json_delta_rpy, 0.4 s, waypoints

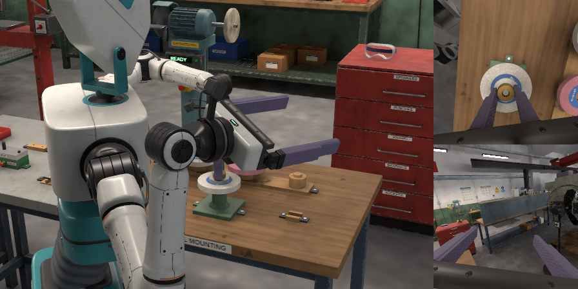R 354 -433 504, 95 29 -7, 26 -92 -28, 128. L 401 238 118, 0 0 -100, 39 92 0, 36. Base. Camera -67 -1345 864, 26 89 -37, 96 -28 -1

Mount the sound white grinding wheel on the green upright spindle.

{"right": {"position": {"x": 0.0, "y": 0.2, "z": 0.0}}, "left": {"position": {"x": -0.1, "y": 0.2, "z": 5.9}, "rotation": {"roll": 0.0, "pitch": 0.0, "yaw": -0.9}, "grip": 0.40}}
